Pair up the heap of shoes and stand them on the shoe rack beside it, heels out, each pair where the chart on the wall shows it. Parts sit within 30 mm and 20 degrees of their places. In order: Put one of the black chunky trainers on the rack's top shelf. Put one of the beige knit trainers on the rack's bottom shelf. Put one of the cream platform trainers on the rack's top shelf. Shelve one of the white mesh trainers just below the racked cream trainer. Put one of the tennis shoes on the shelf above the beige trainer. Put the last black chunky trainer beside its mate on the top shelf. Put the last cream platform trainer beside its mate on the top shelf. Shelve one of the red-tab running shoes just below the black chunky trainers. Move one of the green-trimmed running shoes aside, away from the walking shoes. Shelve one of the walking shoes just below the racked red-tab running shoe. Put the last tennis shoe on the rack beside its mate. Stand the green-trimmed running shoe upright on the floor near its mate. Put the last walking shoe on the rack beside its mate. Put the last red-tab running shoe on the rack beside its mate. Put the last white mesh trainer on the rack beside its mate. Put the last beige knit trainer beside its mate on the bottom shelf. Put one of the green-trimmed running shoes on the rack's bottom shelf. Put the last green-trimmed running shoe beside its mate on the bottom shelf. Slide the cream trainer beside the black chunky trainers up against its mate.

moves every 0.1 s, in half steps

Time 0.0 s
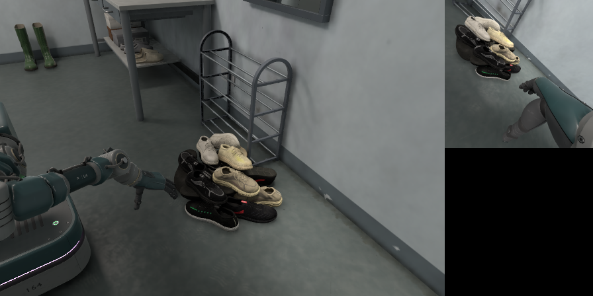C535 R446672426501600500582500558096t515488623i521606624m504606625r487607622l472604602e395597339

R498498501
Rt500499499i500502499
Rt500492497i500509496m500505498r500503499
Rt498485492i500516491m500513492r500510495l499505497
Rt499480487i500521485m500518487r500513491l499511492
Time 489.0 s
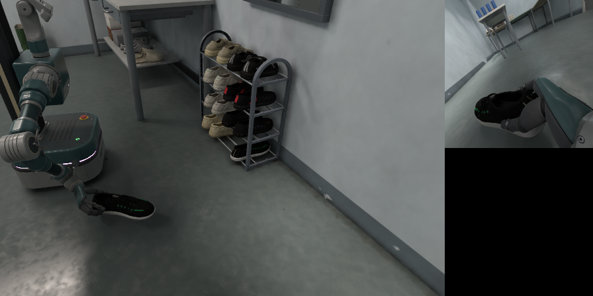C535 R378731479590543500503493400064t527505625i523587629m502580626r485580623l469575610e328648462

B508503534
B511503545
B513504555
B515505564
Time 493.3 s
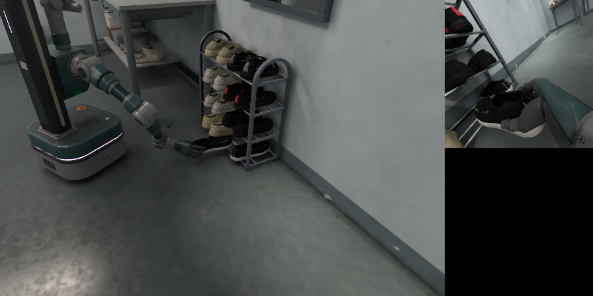C535 R474741604581536546554484418064t527505625i523587629m502580626r485580623l469575610e413666557

R583500549
R582498547
R578498545
R575498542
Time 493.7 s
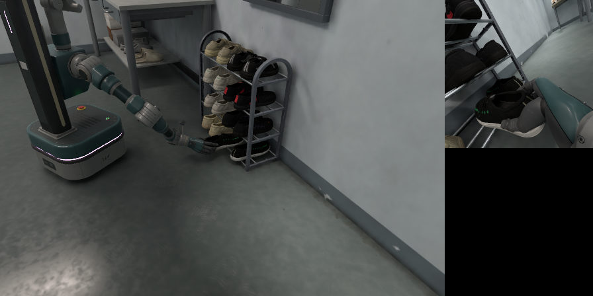C535 R491742614581536546554484417064t527505625i523587629m502580626r485580623l469575610e414671565

R568498540
R562498535
R554498531
R545498528
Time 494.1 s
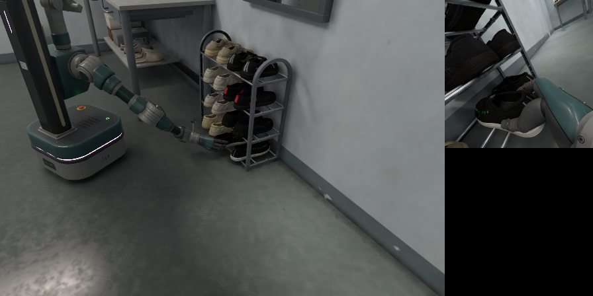C535 R503742620581536546554484417064t527505625i523587629m502580626r485580623l469575610e414676575

R539498523
R534500519498500501500
R521506514497500503500
R508512507497500505500
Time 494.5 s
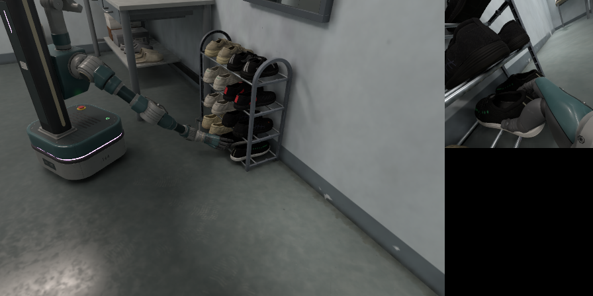C535 R512743625581537546554484417064t527505625i523587629m502580626r485580623l469575610e414678583

R501510502
hold
R498498501500500500500
hold
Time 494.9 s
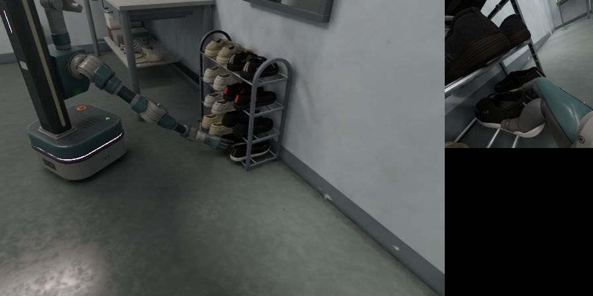C535 R512745625580540545555484418064t527505625i523587629m502580626r485580623l469575610e413679585

R499496498
Rt488508501i498508498m500507500r500508500l501507500
Rt486492500m499517500r499518499l504505500
Rt488499501i499508498m499518500r500519499l507504500
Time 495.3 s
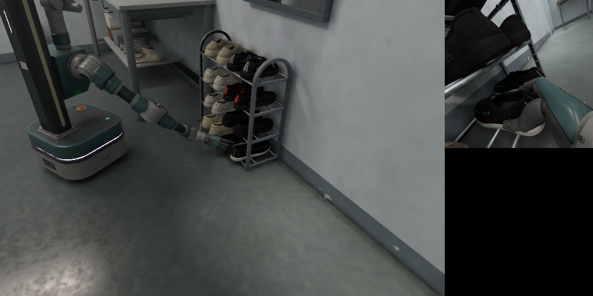C535 R512745625580540545555485418071t519504626i521593627m501588626r484588623l469581610e414679584

Ri500504498m499515499r499516498l508501500
Rt498490497m500500499r500501500l505501500
Rt500485495i500499499m500494500r500494501l500503500
Rt501485496i500497500m501492501r500492501l494506499
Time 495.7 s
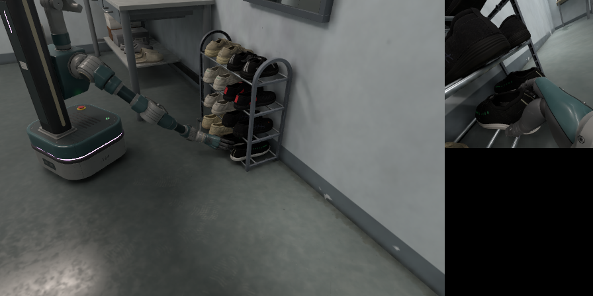C535 R512745625580540545555485418085t513497625i521596625m501598625r484599622l477582610e414679584

Rt499497499m501496500r501495500l493509498
Rt496503501m502499500r502498499l496509497
Rt495503501r502500499l500508497
Rm502501500r502501500
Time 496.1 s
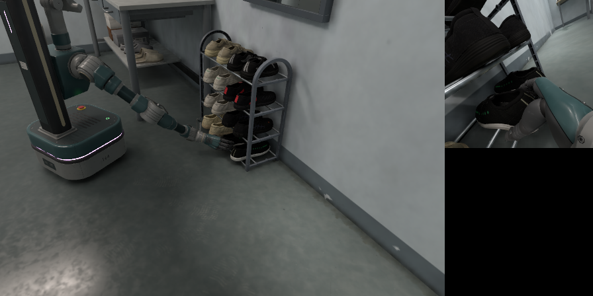C535 R512745625580540545555484418088t510490623i521594626m503593626r486593622l471591609e413679585

Rt498500500
R500498500r501500500
Rl500503499
R496496498
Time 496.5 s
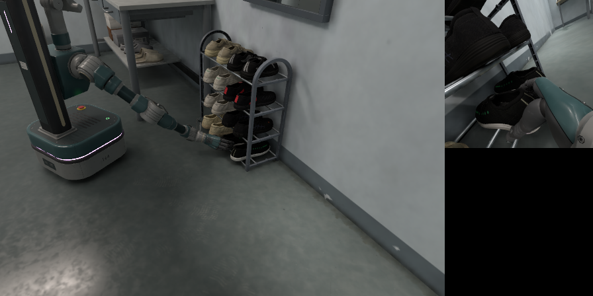C535 R512745625580540546555485418088t508490623i521594626m504593626r487593622l472593608e413679585

R475490485
R449482469
R429478457
R424476456501504502500
